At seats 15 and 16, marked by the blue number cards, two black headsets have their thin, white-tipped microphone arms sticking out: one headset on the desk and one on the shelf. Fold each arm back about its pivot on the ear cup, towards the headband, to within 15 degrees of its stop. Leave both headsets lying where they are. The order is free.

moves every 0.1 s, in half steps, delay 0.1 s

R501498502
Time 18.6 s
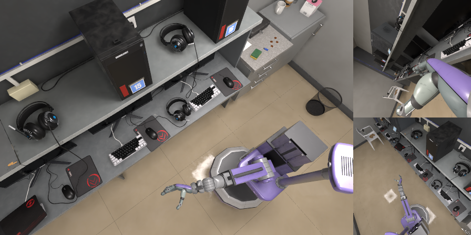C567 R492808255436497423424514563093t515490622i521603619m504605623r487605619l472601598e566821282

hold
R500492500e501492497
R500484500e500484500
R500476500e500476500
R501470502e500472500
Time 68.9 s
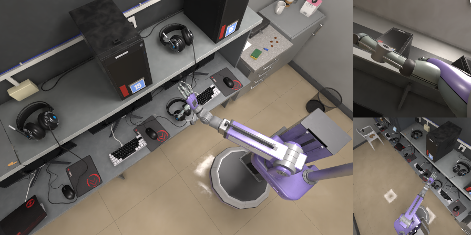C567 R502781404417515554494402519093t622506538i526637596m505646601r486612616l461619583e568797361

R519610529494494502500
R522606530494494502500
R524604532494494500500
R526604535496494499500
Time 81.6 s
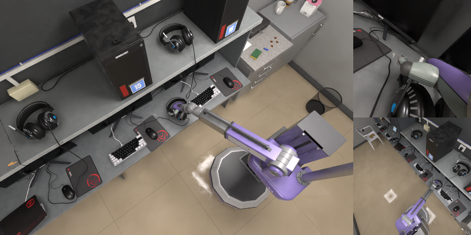C567 R496888423485598490428496570000t574567575i522555621m505551618r486598621l465602598e545834396

Rm500496498r500483500l496486505
Rr502483499l497485504
Rt499500501r502484498l500486503
Rt499500502m500497498r502484497l502486502
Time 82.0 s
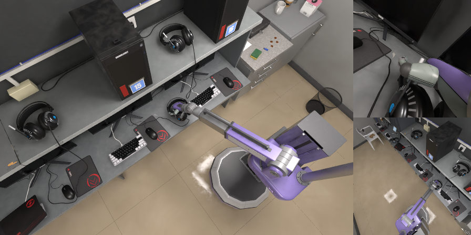C567 R497887423485598490428496570000t572566577i522557622m505550617r485575622l459584605e545833396

Rt498500501r502484496l504487501
Rr502485495l504487500
Rt498502500r502485494l505487499
Rr502486493l505487498
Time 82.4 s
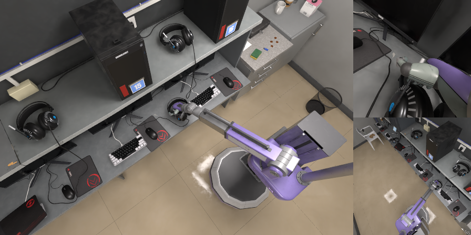C567 R497887423485598490428496570000t572565578i522557622m504550617r488555618l463567607e545833395

hold
hold
Rr502488490l504488495
Rt498500502r501488491l504488495
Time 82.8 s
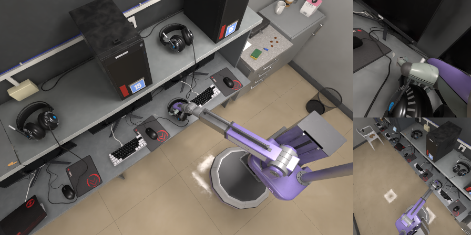C567 R497887423485598490428496570000t571566578i522557622m504550617r490543612l467554605e545833395

Rr501491493l505489495
Rt497500502r501495497l505490493
Rt497501502r501497498l504490493
Rt496501502l503492494
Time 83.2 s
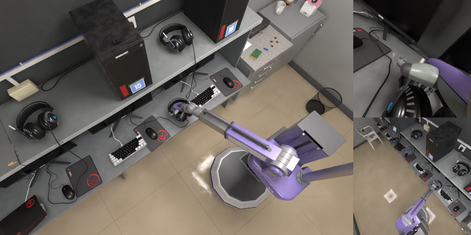C567 R497888423485598490428496570000t571566579i522557622m504548616r490538609l473539598e545833395

hold
hold
R500506500501504502500
R497512503501508504500
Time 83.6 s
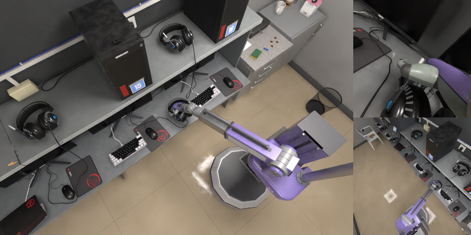C567 R497887423485598490428496570000t569566580i522557622m504548616r490538610l476532593e545833395

R495520504503510503500
R495528504503512503500l500499497
R494530502504512505500
R495526504504514505500l501499497
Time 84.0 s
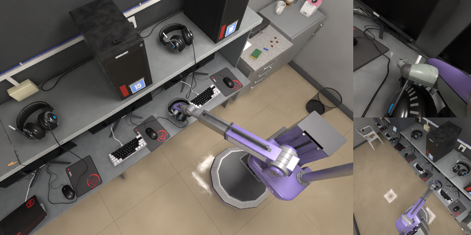C567 R496891423483598493433494574000t569566580i522557622m505547615r491536607l476531592e544837394

R497526503504512505500r502496496l501498496
R499526503506512504500t498500502r502495496l501498496
R499520503505508502500t497500502r502495496l501498496
R500518500503506501500i501501500r501497497l501499496
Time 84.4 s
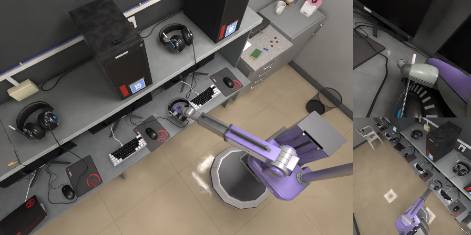C567 R494895424480598498440489580000t569566580i522557622m505547615r492533605l477529587e543842391

Ri501505501l500499496
Rr501498498l500499496
R503514501501500502500t496502502l500499496
Ri501504501l501499496
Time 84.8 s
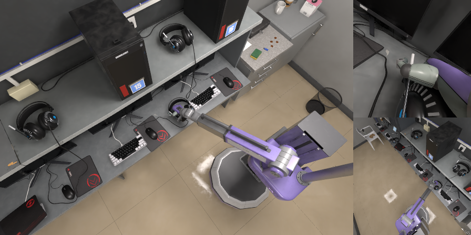C567 R494895424479598499443488581000t569565580i522556622m505547615r492533605l478527580e542842390

hold
Rt508493503i499495498r497506506l499503506
Rt523475505r495512509l498505508
Rt521474502r495513509l498505508
Rt521469498r497512507l498504506
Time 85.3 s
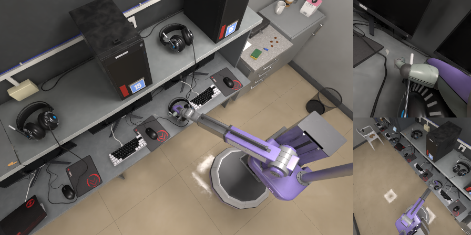C567 R494897424479598499443489581000t586551583i521552620m505547615r488542612l477530585e542844390

Rt515478496i500499500l499502504
Rt510488495r499504503l499502504
Rt501499498r499503502l499502504
Rt497503500r500503502l499502504
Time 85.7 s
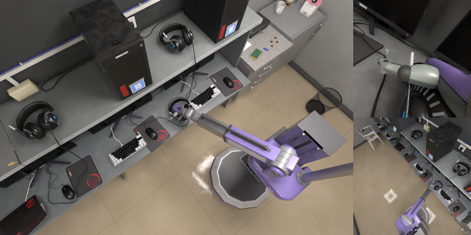C567 R495897425479598499443489581007t603526579i521551620m505547615r486551618l476533590e543844390

Rr501503501l499502504
Rt498504502r502504501l498503503
Rt498504501r502506501l498503504
Rr502507502l498503503
Rt501500497r500505501l499503503
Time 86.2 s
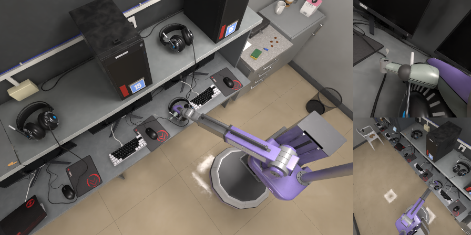C567 R495897424479598499443489581002t599531580i521551620m505547615r488555619l474538596e543844390

R500500500t502500496r498502501l499503503
R499492504503500503500r497498500l499503503
R497480510505500507500r498494499l498503502
R491460512509500514500i499499500l498503502
